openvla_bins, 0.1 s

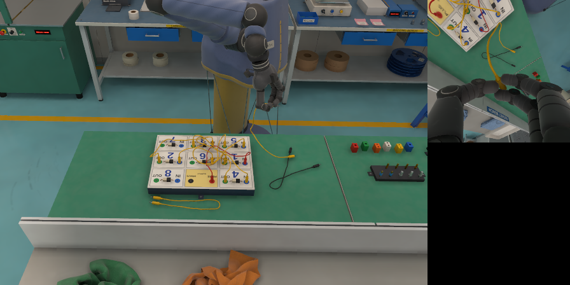R 227 -141 1334, 32 72 62, 63 -65 43, 0, tips 0 -11 158, 15 13 160, -15 2 156. Base. Camera 1194, 2 -73 -68

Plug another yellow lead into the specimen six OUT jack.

116 138 126 141 152 145 0 128 128 128 128 128 128 128 128 128 128 128 128
